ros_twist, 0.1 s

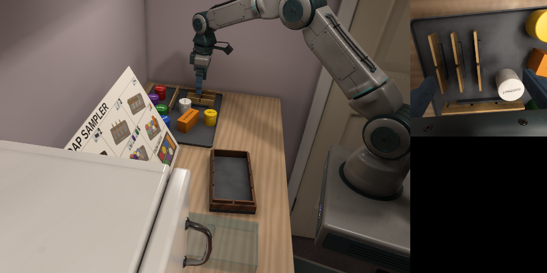R 651 -252 951, 1 0 -100, -21 98 0, 110. Camera 286 813 1521, 24 -78 -58, -94 -34 7

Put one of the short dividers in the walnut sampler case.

twist: {linear: {x: 0.003, y: -0.008, z: -0.023}, angular: {x: 0.00, y: 0.00, z: 0.00}}
gripper: {position: 0.070}
